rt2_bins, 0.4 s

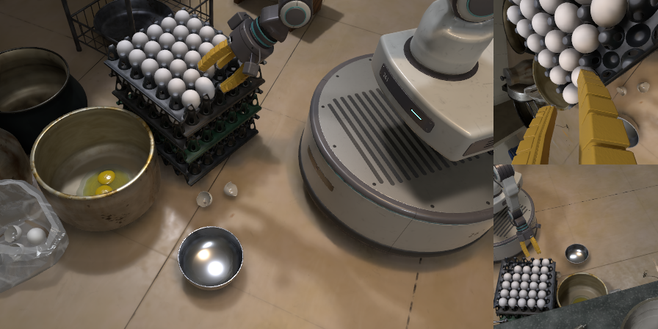R 486 -202 364, 57 -27 -77, -80 4 -60, 55. Camera 720 499 1012, -26 -54 -80, -93 36 6

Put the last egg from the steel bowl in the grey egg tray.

0 136 146 151 128 128 139 15
